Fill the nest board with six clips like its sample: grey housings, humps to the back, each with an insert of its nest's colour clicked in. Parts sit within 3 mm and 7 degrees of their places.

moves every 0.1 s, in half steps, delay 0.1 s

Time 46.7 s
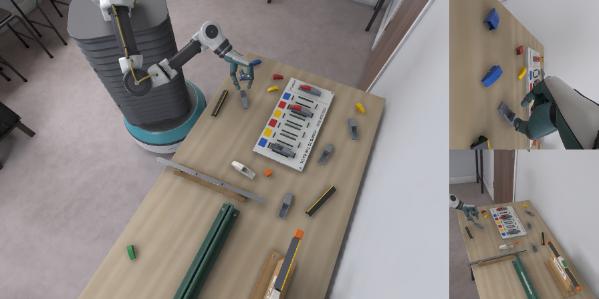C563 R508695415508577436599500513015t515526624i515568626m506544574r490540566l479539559e411678408

R502530470
R503522478
R501516488
R500506496
R500502498
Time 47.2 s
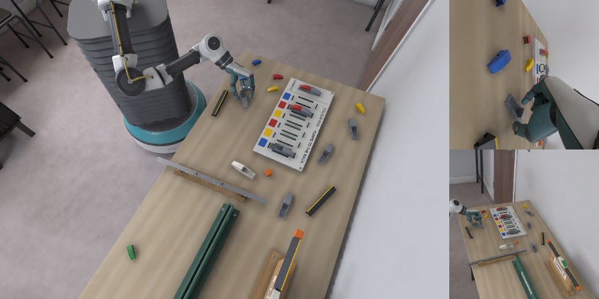C563 R508702408508577436599500513022t515521624i515572626m506544574r490540566l479539559e408671402

R500498500
hold
hold
Rt500505500i500494500
hold
Rt500505500i500494500
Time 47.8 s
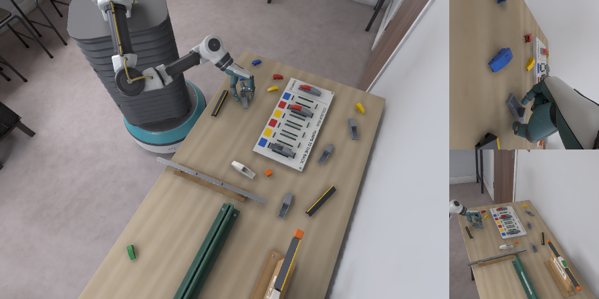C563 R508703408508577436599500513021t515522624i515571626m506544574r490540566l479539559e408670402

Rt500504500i500494500
Rt500504500i500494500
Rt500504500i500494500
Rt500501500i500497499
Rt501505499i501493498m500500499r500500499l500500499
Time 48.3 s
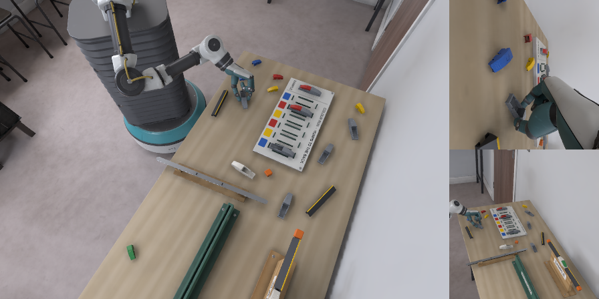C563 R508703408508577436599500513011t515528625i515563626m506544574r490540566l479539559e408670402

Rt501510497i502490496m500500497r500500497l500500497
Rt501512496i502489496l501500497
R498494502t501513497i502488497m500500497r500500497
R498482502m500500497r500500497l501501498
R506468500t501512497m500500497l501501498
